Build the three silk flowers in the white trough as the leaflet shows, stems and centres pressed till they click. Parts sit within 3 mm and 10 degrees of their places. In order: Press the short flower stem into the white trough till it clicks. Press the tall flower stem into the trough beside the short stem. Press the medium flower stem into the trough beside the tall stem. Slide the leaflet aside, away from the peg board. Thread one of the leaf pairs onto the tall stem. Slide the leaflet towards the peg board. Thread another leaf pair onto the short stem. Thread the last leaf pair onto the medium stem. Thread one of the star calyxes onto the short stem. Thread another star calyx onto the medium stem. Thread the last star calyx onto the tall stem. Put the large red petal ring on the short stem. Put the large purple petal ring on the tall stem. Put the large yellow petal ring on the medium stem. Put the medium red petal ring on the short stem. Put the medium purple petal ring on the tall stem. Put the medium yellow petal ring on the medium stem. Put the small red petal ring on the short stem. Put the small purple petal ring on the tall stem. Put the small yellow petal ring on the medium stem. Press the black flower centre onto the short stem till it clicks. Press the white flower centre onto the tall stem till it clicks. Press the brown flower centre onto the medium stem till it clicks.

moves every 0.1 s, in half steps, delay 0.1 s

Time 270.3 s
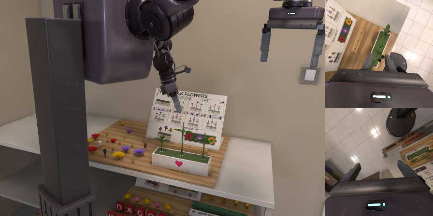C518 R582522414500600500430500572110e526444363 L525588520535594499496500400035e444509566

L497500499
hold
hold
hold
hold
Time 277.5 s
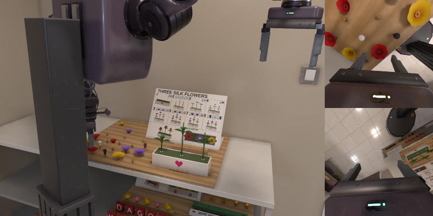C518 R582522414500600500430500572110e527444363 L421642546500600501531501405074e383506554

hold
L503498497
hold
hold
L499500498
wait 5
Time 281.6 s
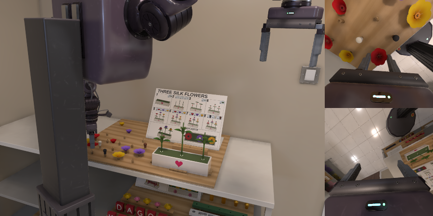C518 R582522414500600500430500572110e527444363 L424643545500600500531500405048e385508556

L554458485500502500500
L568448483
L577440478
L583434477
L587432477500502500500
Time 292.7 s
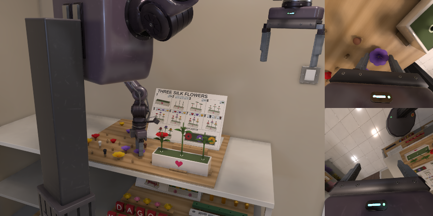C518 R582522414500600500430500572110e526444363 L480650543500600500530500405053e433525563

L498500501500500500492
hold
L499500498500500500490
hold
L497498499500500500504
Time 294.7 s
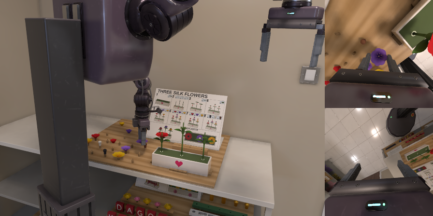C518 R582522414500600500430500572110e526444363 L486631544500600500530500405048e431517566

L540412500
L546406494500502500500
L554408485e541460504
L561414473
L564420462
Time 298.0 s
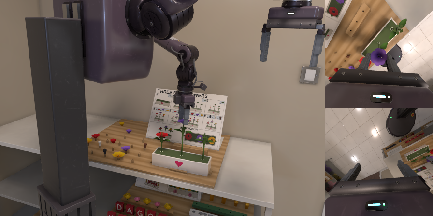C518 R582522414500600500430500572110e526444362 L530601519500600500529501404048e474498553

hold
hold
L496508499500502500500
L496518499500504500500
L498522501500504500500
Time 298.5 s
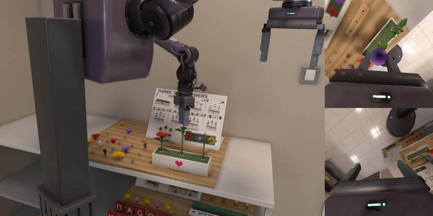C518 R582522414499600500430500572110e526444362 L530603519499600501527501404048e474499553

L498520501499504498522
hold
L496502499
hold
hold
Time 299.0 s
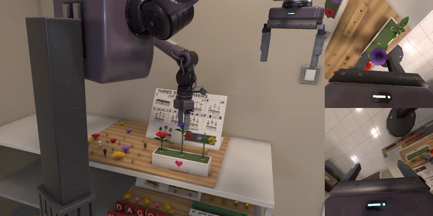C518 R582522414499600500430500572110e526444362 L530606519500600500526500403070e474501552

hold
L498500501
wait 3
L496496501
L496492501
L496484499
L494478500
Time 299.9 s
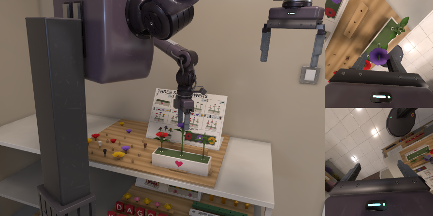C518 R582522414499600500430500572110e526444362 L530605519500600500526500403070e474500553

L486474502
L476472503500496500504
L460474506500494500500
L444482509500492500500
L431496513500490500500
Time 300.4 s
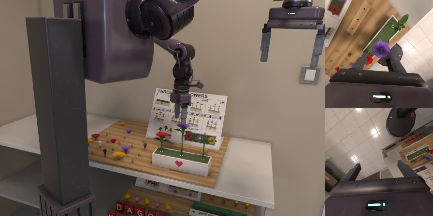C518 R582522414499600500430500572110e526444362 L524599520500600500529500404070e467496558

L419510515500488500500
L410524515498484501500e440508529
L410536515498484501500
L412546514500484500500
L414554514500482500500
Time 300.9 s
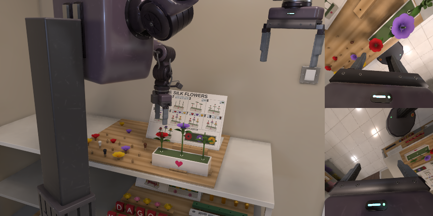C518 R582522414500600500430500572110e526444363 L499606525500600500543500410074e449500566

L416560513500482500500
L418564513500484500500
L421566514500484500500
L423566513500484500500e432538502
L423566513500484500500e419546496
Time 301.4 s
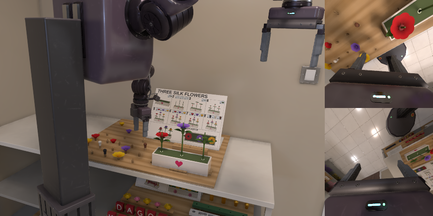C518 R582522414499600500430500572110e526444363 L479622528500600500556500417074e431510568

L423562513500484500500e419542489
L430556511500486500500
L440550510501488497500e448520489
L454538508501492497500e452518488
L466526506500494500500e470512490
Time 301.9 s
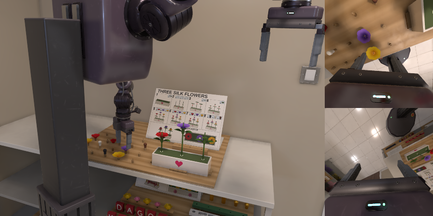C518 R582522414500600500430500572110e526444363 L460639532500600500567500426074e414518565

L478516503500496500500
L490508501
L494502500500498500500
L497500499
hold
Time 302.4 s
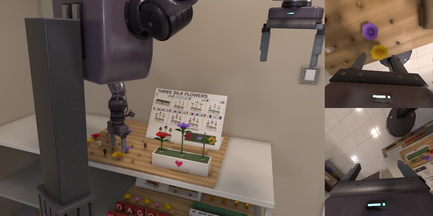C518 R582522414499600500430500572110e527444363 L456642532500600500569500428074e412518564

hold
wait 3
L499510498500500500494
L499520498
L500528500
L500530500
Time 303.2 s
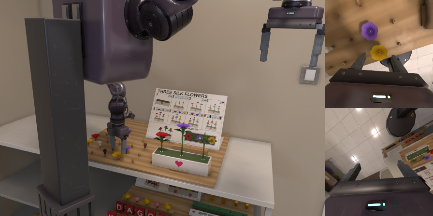C518 R582522414500600500430500572110e527444363 L456646532500600500569500428070e414521564

L497526499
L498520501
hold
hold
hold
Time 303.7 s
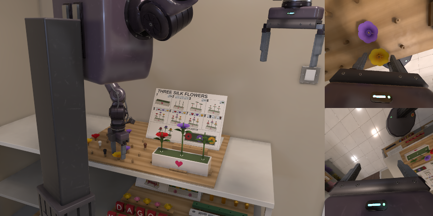C518 R582522414500600500430500572110e527444363 L456650532500600500569500428068e416524563

L497500499499500498480
hold
hold
hold
hold
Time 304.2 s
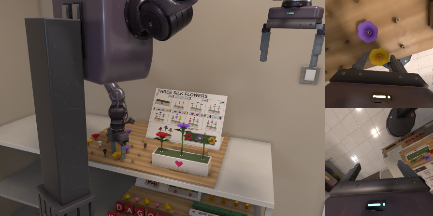C518 R582522414500600500430500572110e527444363 L456651532501600500569499428055e415523563

hold
hold
L500498500500500500495
hold
L497500499500500500490
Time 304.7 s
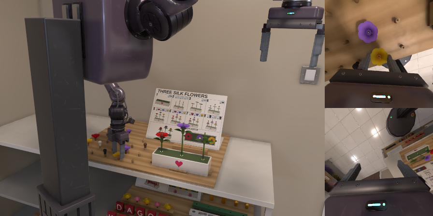C518 R582522414500600500430500572110e527444363 L456650532500600500569500428048e415523563

hold
L497500499500500500504
L498500501
hold
L497500499
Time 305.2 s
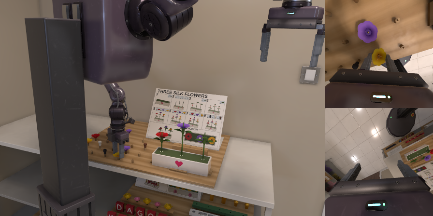C518 R582522414499600500430500572110e527444363 L456650532500600500569499428041e415523563

hold
hold
L500492500
L500484500
L498474501
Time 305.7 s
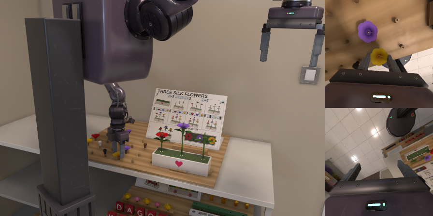C518 R582522414500600500430500572110e527444363 L456649532500600500569500428048e415523563

L497470499
L499480498
L503490497500498500500
L510488493500496500500
L519478488500494500500
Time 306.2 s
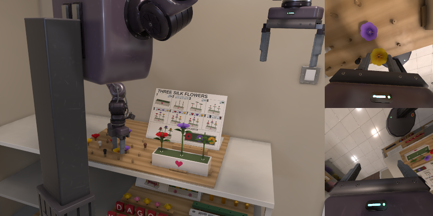C518 R582522414500600500430500572110e527444363 L458644532500600500570500429048e413520564

L528466483500488500500
L540456479500484500500
L550444472500482500500
L557436468500480500500
L561432467500478500500e556496506
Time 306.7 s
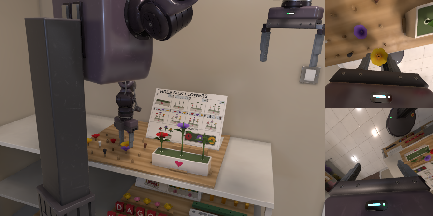C518 R582522414500600500430500572110e527444363 L472628524501600500582499442048e419520565

L565428465500478500500e568494504
L567428465500476500500
L569430466500474500500
L571434466501474502500e591484495
L574440469501474502500e606456492
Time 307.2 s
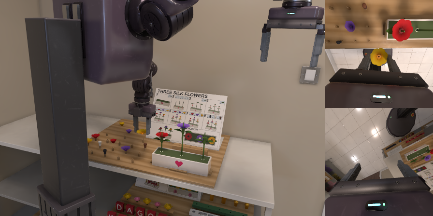C518 R582522414500600500430500572110e526444363 L492609515501600500593499463048e440517565

L582444473500474500500e610434485
L584452474500474500500e600428480
L588460479498474501500e589444469
L593468482500474500500e575470464
L596476485500476500500e572476457
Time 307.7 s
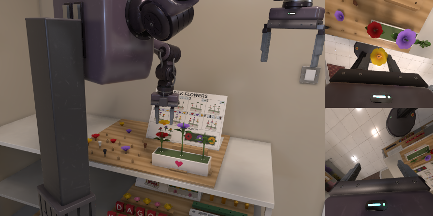C518 R582522414499600500430500572110e526444363 L515598509500600500599500485048e466502558

L597484489500476500500e569478452
L598488493499476498500e562490450
L596494493499478498500e560498444
L589498496499480498500e559488440
L576498495499482498500e551486442
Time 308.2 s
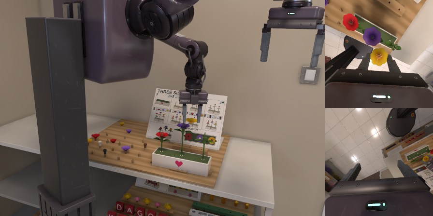C518 R582522414499600500430500572110e527443362 L542596507500600500600500507048e484498543

L558498499501486497500e536500453
L540498500501490497500
L523498501499494498500
L510498499
L502498499500500500500
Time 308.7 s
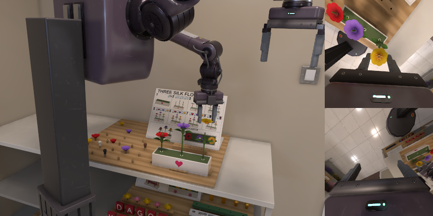C518 R582522414500600500430500572110e526444362 L553596507501600500599499515048e490498535

hold
hold
hold
hold
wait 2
L495510512
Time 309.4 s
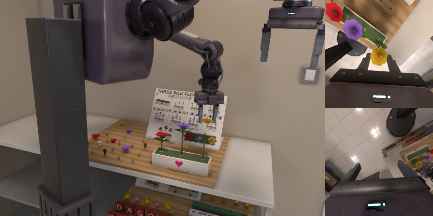C518 R582522414499600500430500572110e526444363 L554596507500600500599500515048e490498535

L495524525
L496538520
L497544511
L496538501
L496526499
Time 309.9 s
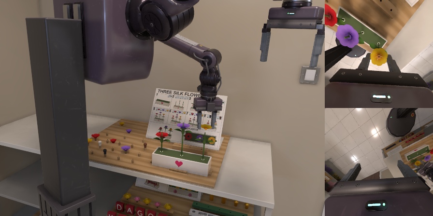C518 R582522414499600500430500572110e526444362 L553607511500600500599500515048e490504534

L497516499
L497510499
L496506499
hold
hold
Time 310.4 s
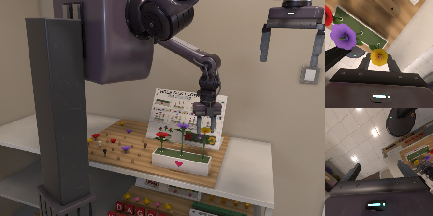C518 R582522414500600500430500572110e526444363 L553609510500600500599500515048e490506533

hold
hold
L498496501
L498494501
L498488501
L496484499501500502500
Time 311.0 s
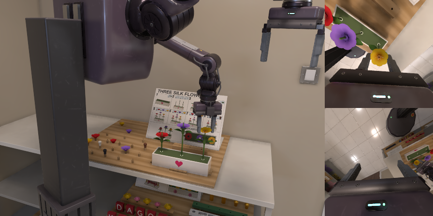C518 R582522414499600500430500572110e526444363 L554608510500600500599500515048e490505533

L494476495499500504500
L495470491500500506500
L495466491499498511500
L496466489500500513500
L496472489500500513500
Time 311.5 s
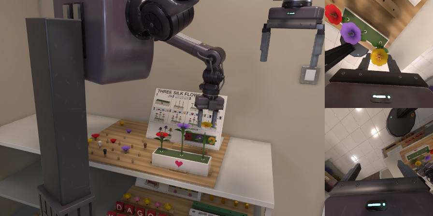C518 R582522414500600500430500572110e526444362 L553600508492600500598508516048e493502529

L495478491500500513500
L496484493
L496488495499500504500e509490476
Le509490481
hold
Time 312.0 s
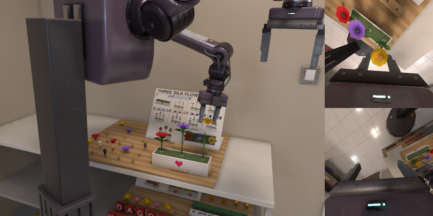C518 R582522414499600500430500572110e526444363 L553596507485599499598515516048e496499523

hold
hold
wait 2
L494498500
hold
L494498502
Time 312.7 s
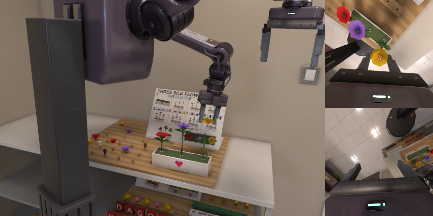C518 R582522414499600500430500572110e526444363 L553596507485599499598515516048e496499523

hold
hold
hold
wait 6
Le499518496
hold
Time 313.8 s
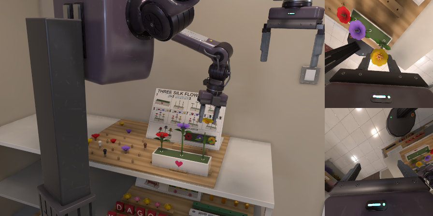C518 R582522414499600500430500572110e526444363 L553596507485599499598515516048e496500524

L494506506
L495516518
L496528520
L495540512
L495544504
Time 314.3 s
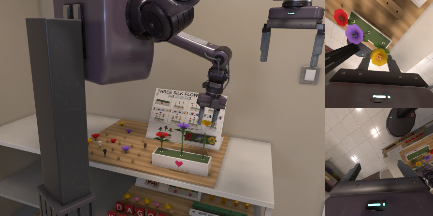C518 R582522414500600500430500572110e526444363 L553603510485599499598515516048e496505523

L496534501
L496522499
L496514499
L496508499
hold
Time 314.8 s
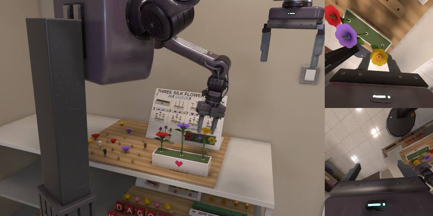C518 R582522414500600500430500572110e526444363 L553609510485599499598515516048e496509519

hold
L496500501
hold
hold
hold
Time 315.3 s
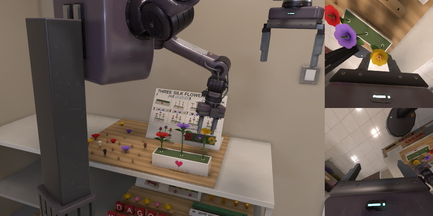C518 R582522414500600500430500572110e526444363 L553610510485599499598515516048e496510519

L496498499
hold
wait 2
R496508499e507508502 L496508499e500518494
R496520499e507520502 L496520499e500530494
R496526501e506526505 L496526501e502532493
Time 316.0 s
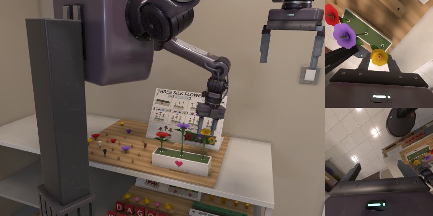C518 R582526414499600500430500572110e526447362 L553613510485599499598515516048e496513519

R498518501e506518505 L496516501e502522493
hold
hold
hold
hold
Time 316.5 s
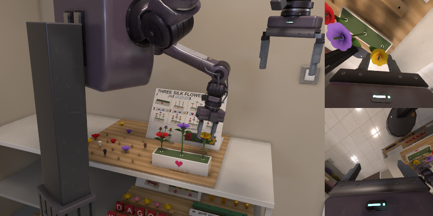C518 R582527414500600500430500572110e526449363 L553614510485599499598515516048e496515519

hold
L496500499500500500522
hold
hold
hold
hold
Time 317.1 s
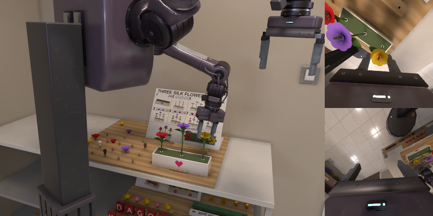C518 R582527414499600500430500572110e526449363 L553615510485599499598515516059e496515519

hold
hold
hold
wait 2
L494496500
hold
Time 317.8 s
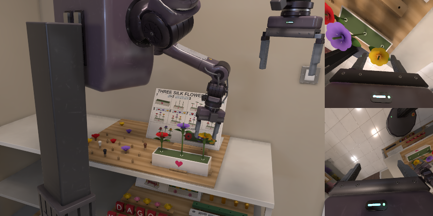C518 R582527414499600500430500572110e526449363 L553615510485599499598515516070e496515519

hold
L494496502
L494490502
L494480500
L491470499
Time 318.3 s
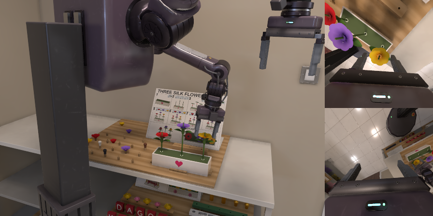C518 R582527414499600500430500572110e526449363 L553612510485599499598515516070e496514521

L482456497e490462530
L472444498499500498492e489442545
L456434499e481430554
L444430501499500498500e470426558
L430440505e461428556
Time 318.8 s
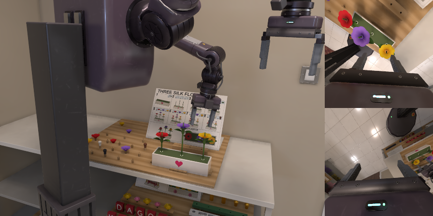C518 R582527414499600500430500572110e526449363 L543595510487599499598512516062e490497535

L418452511499500498500e455434551
L410470521e443452559
L408488533499500498500
L407508543499500498500
L408522549499500498500
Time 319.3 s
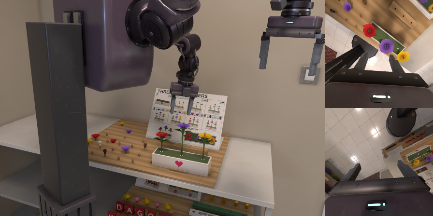C518 R582527414499600500430500572110e526449363 L521591517490599499598510516062e473487553

L410534553
L410538555499500498500
L413540556501502497500
L413540556501502497500
L413542556499500498500e404536534
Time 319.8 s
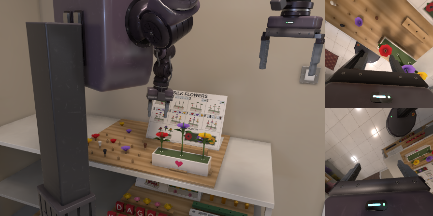C518 R582527414499600500430500572110e526449363 L496601533492600500599508515062e450491566

L413542556499500498500e390550530
L411542557501500497500e384548519
L411540557501500497500e389536507
L410542555501500497500e390532496
L415540556e396528488
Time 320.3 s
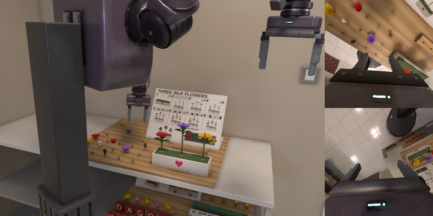C518 R582527414500600500430500572110e526449363 L470615550494600500599506515062e418502569

L415540556499500498500e397526479
L415540556499500496500e411512475
L413542556e425504475
L415540556501500497500e435508472
L413540556501500497500
